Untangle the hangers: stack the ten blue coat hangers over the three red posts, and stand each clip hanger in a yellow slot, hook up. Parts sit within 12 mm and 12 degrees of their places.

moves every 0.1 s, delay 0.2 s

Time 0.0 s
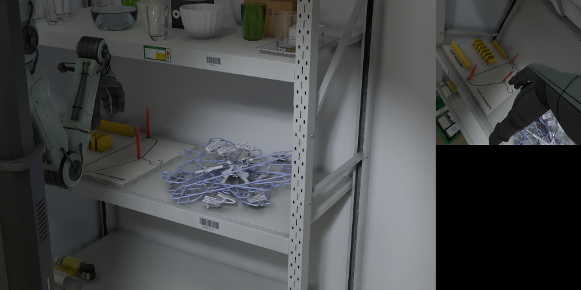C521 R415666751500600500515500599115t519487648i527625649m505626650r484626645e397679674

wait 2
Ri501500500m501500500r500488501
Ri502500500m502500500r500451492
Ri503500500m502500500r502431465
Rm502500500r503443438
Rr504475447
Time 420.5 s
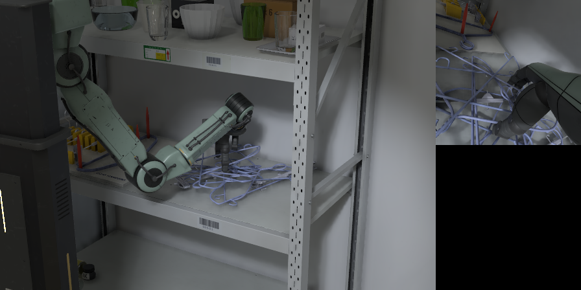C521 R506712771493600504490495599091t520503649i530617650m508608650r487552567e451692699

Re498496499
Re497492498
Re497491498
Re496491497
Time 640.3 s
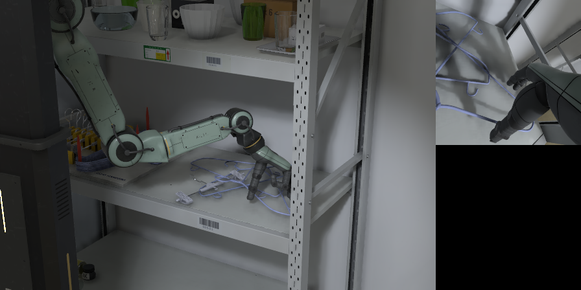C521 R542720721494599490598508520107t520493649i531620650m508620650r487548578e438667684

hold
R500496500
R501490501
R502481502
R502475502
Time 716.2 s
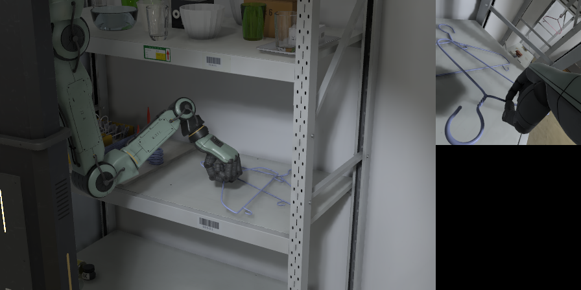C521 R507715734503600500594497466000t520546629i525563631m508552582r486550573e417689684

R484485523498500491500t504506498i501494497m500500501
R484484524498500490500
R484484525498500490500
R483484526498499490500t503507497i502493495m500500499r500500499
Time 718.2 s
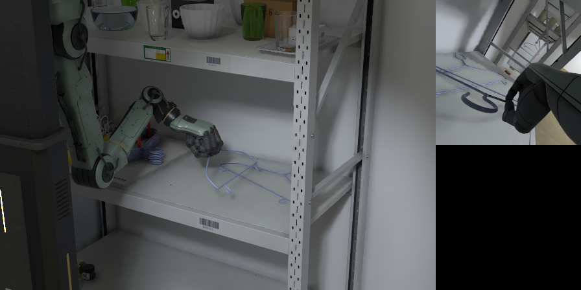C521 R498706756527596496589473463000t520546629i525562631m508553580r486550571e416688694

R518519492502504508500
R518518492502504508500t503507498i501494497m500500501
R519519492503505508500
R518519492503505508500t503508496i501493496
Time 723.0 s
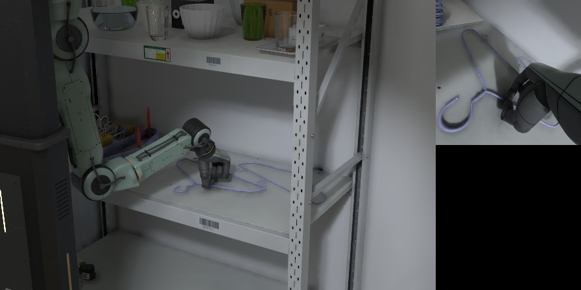C521 R498729760498600504551498586000t523547629i526563632m508554576r486552568e419689681

R514490514503500502500
R512492511503500502500
R509494508503500502500
R504497504
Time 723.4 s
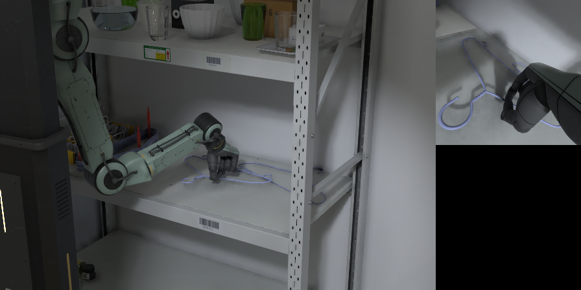C521 R504725766493599508551496586000t523547629i526563632m508554576r486552568e427687686

hold
hold
R500499500
R500498501
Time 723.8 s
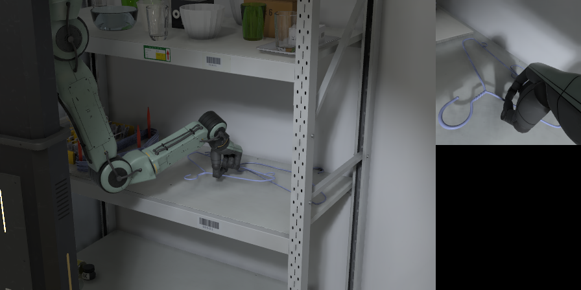C521 R505724767493599509551496586000t523547629i526563632m508554576r486552568e428687687

R497493503502500501500
R493488505504500503500
R488484508505500505500
R483483513505500505500
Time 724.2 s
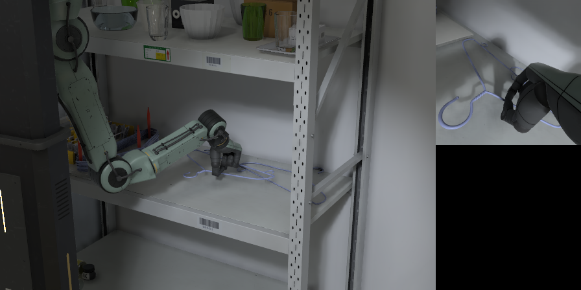C521 R503721768491599512551494586000t523547629i526563632m508554576r486552568e428687687

R478490516503500503500
R474497518
R474502518
R477505516500500499500
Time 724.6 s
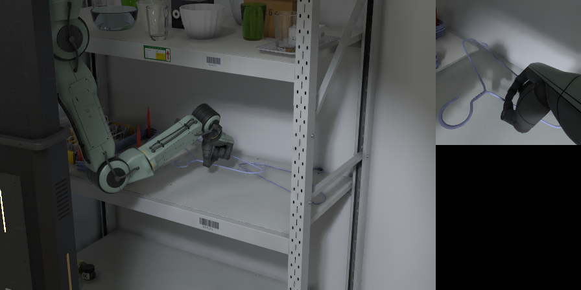C521 R494716775486598517551492586000t523547629i526563632m508554576r486552568e425687687

R486511510499500498500
R494517504497500498500
R498521501496500497500
R498521501497500497500
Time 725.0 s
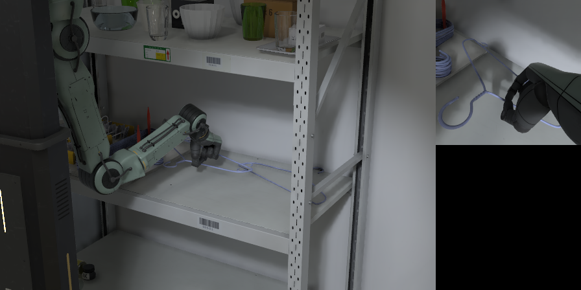C521 R487721780489598514551494586000t523547629i526563632m508554576r486552568e421688687

R498518501498500497500
R499513501498500498500
R499506500499500499500
R500501500
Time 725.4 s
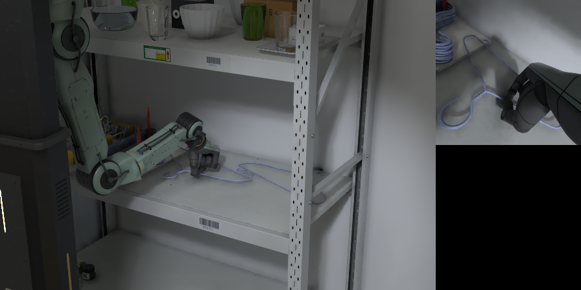C521 R487729780492599510551496586000t523547629i526563632m508554576r486552568e420688686

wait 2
Rt502512494i502488492
Rt501504498i501496498
Rt500499500i501500500
Ri500501500
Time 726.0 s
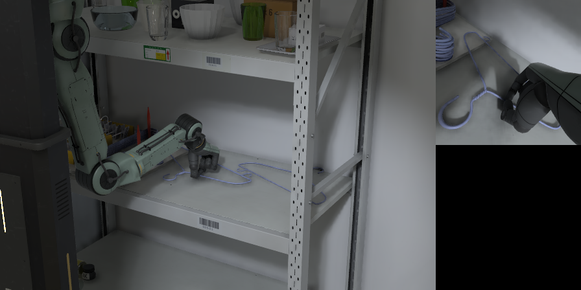C521 R487730780493599510551495586000t523546630i525563632m508554576r486552568e420688686

Rt500499500
Rt500499499i499502500
Rt500496499i499506499m500499505r500498504
Rt500493499i499508499m500498508r500497507
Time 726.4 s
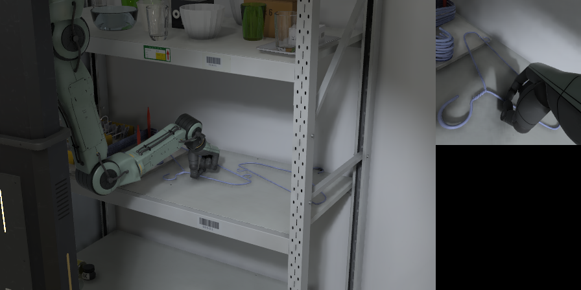C521 R487730780493599510551495586000t523545630i525564632m508554576r486552568e420688686

Rt500491500i499510499m500498509r500497508
Rm499500507r500499507
Rt499497500i499504500m499501505
Rt499500500m500501503
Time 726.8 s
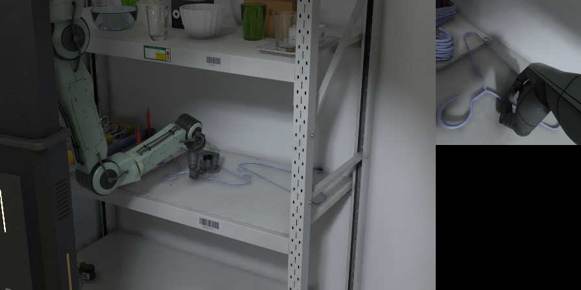C521 R487730780493599510551495586006t523537629i524574631m508551585r486548576e420688686

Rr500500501
Rt500501500m500500501r500500501
hold
hold
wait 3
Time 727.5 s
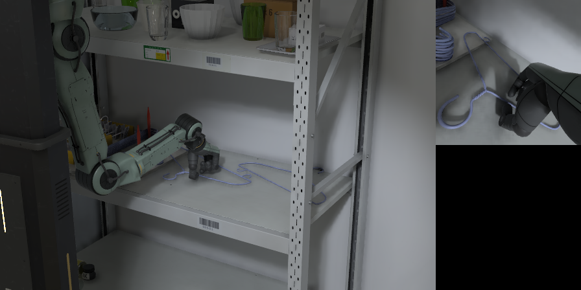C521 R487730780493599510551495586008t522537629i523576631m508552589r486548580e420688686

R500498500
R500494500
R500485500
R500477500
R500473500
R500473500
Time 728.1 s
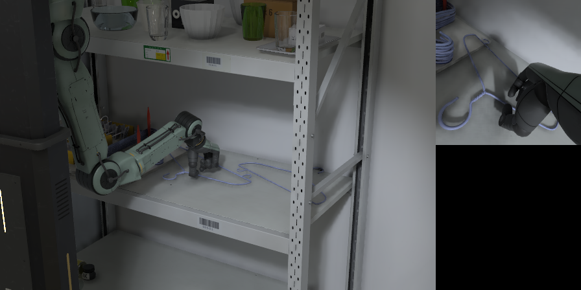C521 R487725780493599510551495586008t522537629i523576631m508552589r486548580e420688687

R500481500
R500491501
R500497501
R500499500
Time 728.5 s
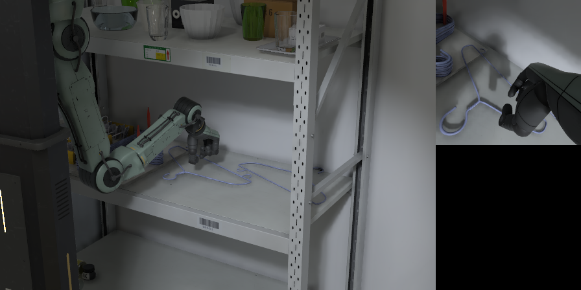C521 R487715780493599510551495586008t522537629i523576631m508552589r486548580e422688688

hold
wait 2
Rt500496505i500504506m500500506
Rt500484516i500520517m499502523
Rt500468519i503536518m498527548
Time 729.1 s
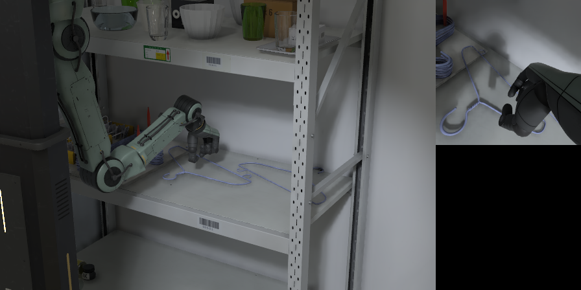C521 R487715780493599510551495586009t522536629i523577631m508552589r486548580e422688689

Rt501462513i504537510m500565551
Rt500471504i507525501m501561532
Rt497485498m502543508
Rt497493498i503504499m501518500
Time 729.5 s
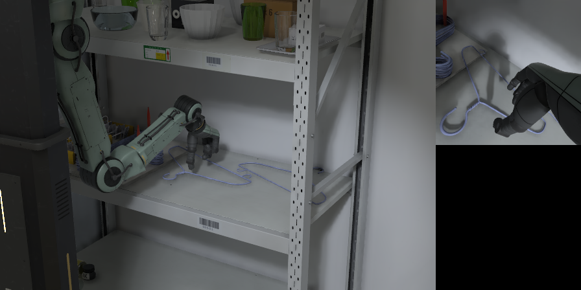C521 R487715780493599510551495586091t523498650i526619651m506597648r486548580e422688689

hold
hold
R498498503500502500500t500503501i500498501m500498500
R494496509500504500500t500501500i500499500m500499500
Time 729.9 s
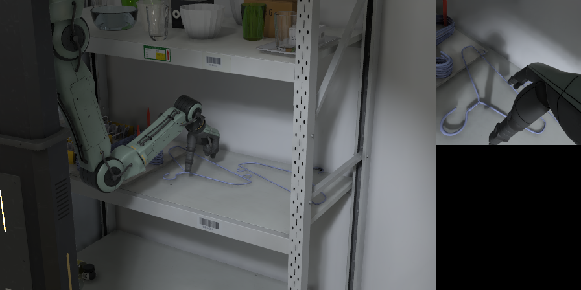C521 R487715780493599510551495586115t520487648i531625649m508626650r486548580e422688689

R485490523502509499500t500507502i500496501m500496500r500500499
R477486536503515498500t500502501i500498500m500499500r501500500
R477491543500517498500t500503501
R482499546498516498500t500499500m500499500r500500501
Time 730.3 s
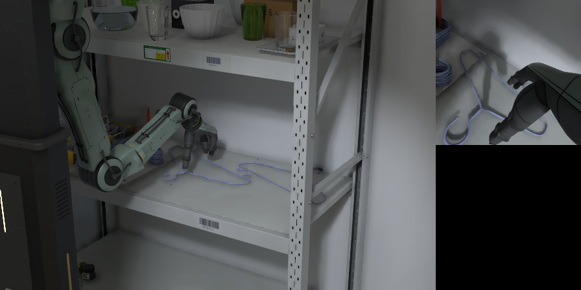C521 R482712788495599512560493580111t519492649i530622650m508623650r486548579e420687692

R489507548496515499500
R493512546494513499500
R496510533495509499500
R498505517498504499500
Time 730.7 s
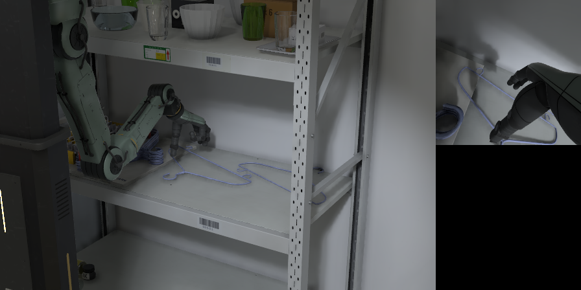C521 R476713808499600508578495563111t519492649i530621650m508622650r487548580e421682709

R499501505500501500500
R500500500
hold
hold
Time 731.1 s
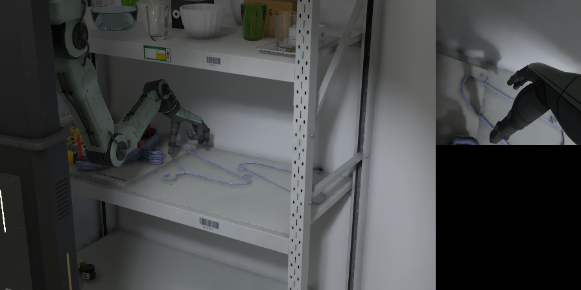C521 R475715815500600504581497558111t519492649i530621650m508622650r487548580e422680714

R501506500
R501513500500501500500
R500520501
R500524502
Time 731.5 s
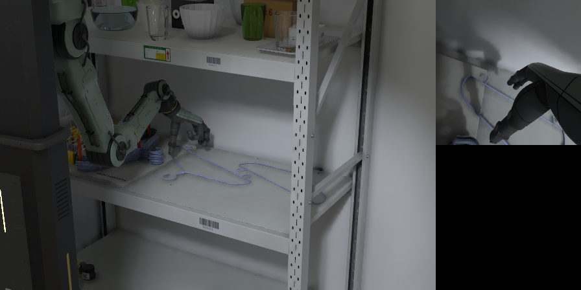C521 R475717815500600505581497558111t519492649i530621650m508622650r487548580e422680713

R500519501
R500511500
R500505499
hold
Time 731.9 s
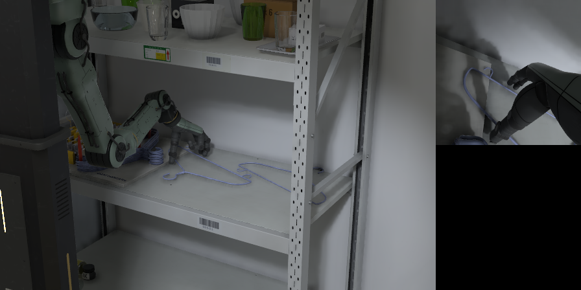C521 R475725816500600504582497558111t519491649i530621650m508622650r487548580e421681712

R500500500
hold
Rt500501500i500498500m500499500
Rt500505500i500494500m500495500
hold
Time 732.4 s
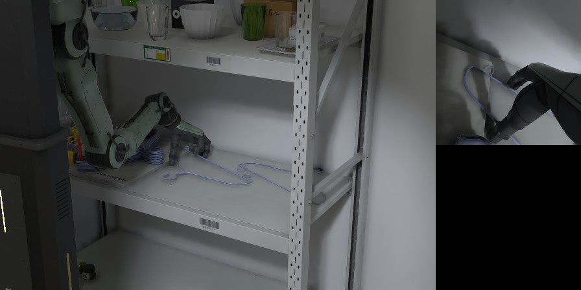C521 R475726815500600505582497558110t519492649i530620650m508622650r487548580e421681712

Rt500504500i500495500m500495500
Rt500504500i500495500m500495500
Rt500504500i500495500m500495500
Rt500504500i500495500m500495500
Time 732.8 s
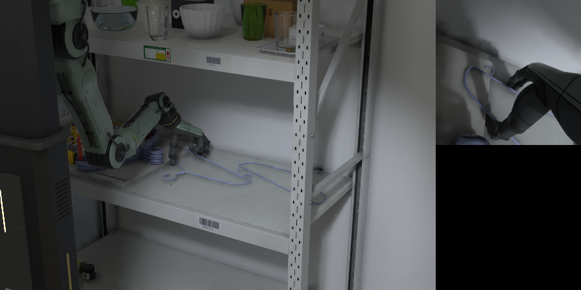C521 R475726815500600505582497558097t520497649i530613650m508615650r487548580e421681712

Ri500498501m500499500
Rt500514502i500494501m500495500r500500497
Rt501524502i500490501m500490500r500500496
Rt501526501i499488500m500488499
Ri499488500r500500496
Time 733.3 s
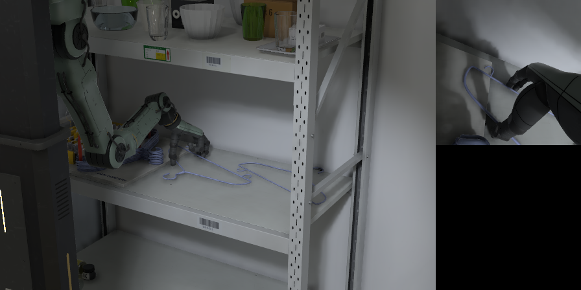C521 R475726815500600505582497558093t520499649i531610650m508613650r487548578e421681712

hold
Rr500500497
Rr500501497
hold
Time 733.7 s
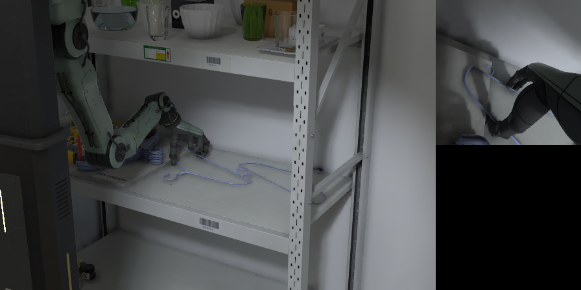C521 R475726815500600505582497558091t520500649i530610650m508612650r487548574e421681712

Rr500501497
hold
Rr500501497
hold
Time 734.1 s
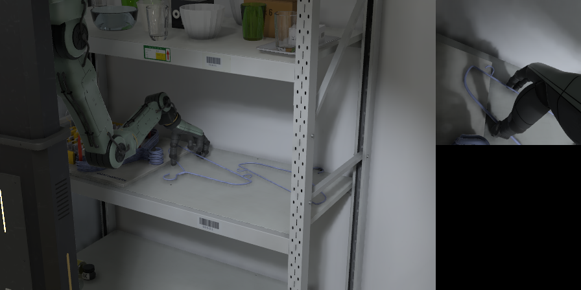C521 R475726815500600505582497558091t520500649i530610650m508612650r487550570e421681712

hold
R501495500r500501499
R501490499
R501483499
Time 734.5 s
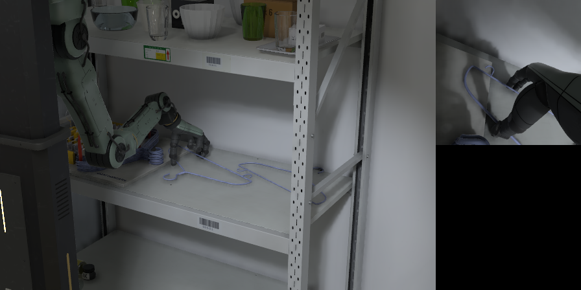C521 R475726815500600504582497558091t520500649i530610650m508612650r487551568e421681712

R502479498
R503477499
R503476499
R502477499
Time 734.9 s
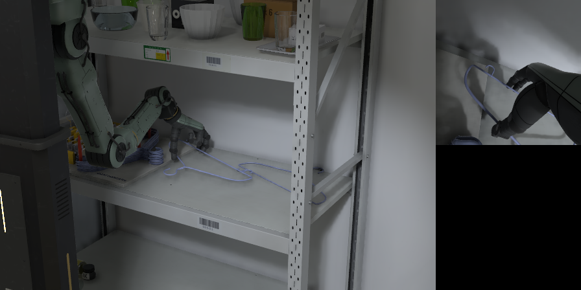C521 R476718815500600505582497558091t520500649i530610650m508612650r487551567e422680713

R502479499
R501483499
R501488499
R501494499
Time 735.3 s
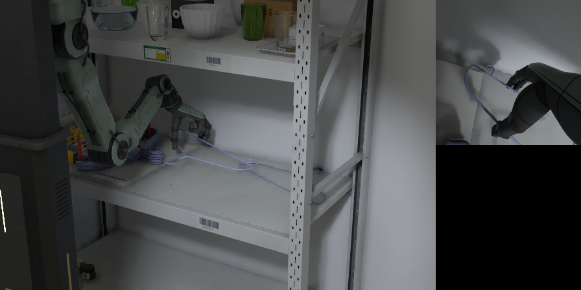C521 R477708814500600505582497558091t520500649i530610650m508612650r487551567e423679715

hold
hold
hold
R499497498502498500500
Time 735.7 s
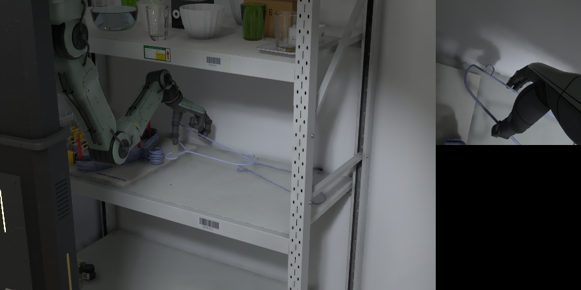C521 R477706814500600505582497558091t520500649i530610650m508612650r487551567e424679715

R497493495505495500500
R495486488511491501500
R494478482517486501500
R493474480520483501500
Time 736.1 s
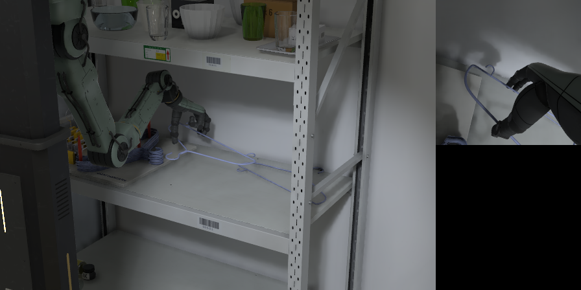C521 R476702812499599514577492563091t520500649i530610650m508612650r487551567e423682709

R492473480520482502500
R493475481519483502500
R493477482518485502500
R491478484517484502500
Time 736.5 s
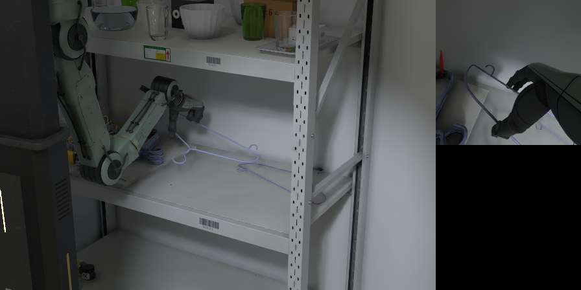C521 R472690804491591541558472576091t520500649i530610650m508612650r487551567e420687693

R487480486515481500500
R478488492509479497500
R468497501501477493500
R459503507495475489500
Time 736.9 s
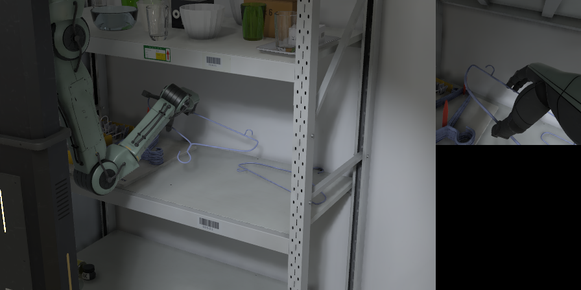C521 R465682799478581554536455582091t520500649i530610650m508612650r487551567e419689686

R454505510493474487500
R454506510493474487500
R455506509492474488500t499524500m500488500
R455506509492475488500
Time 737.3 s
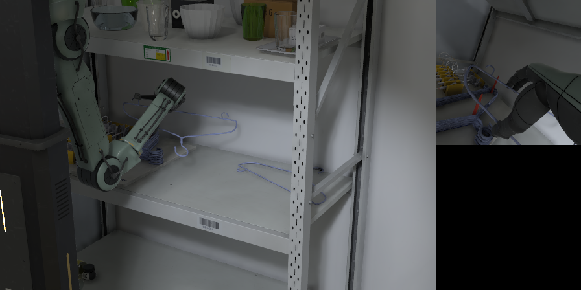C521 R446684802477590538494460591091t520500649i530610650m508612650r487551567e421687693

R455506509493475488500
R455506508493475488500
R456505508493476488500
R456505509493476488500
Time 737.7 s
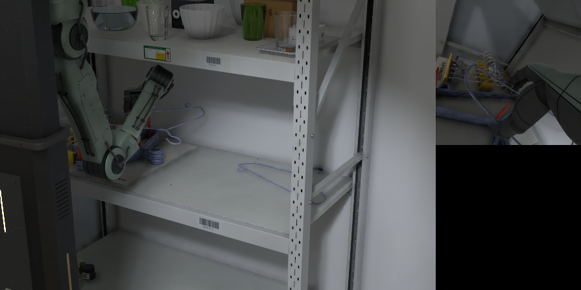C521 R426687805484597520453475585091t519501649i530610650m508612650r487551567e421684704

R457506508493477488500
R465504506495481491500t502524501
R478502504497488495500
R490501501499495498500
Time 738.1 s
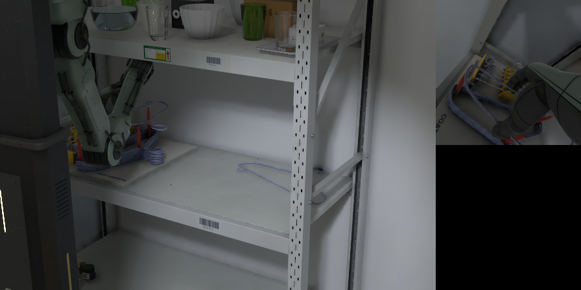C521 R409690808497600507425494565091t519501649i530610650m508613650r487551567e417679717

hold
R500499500
hold
hold
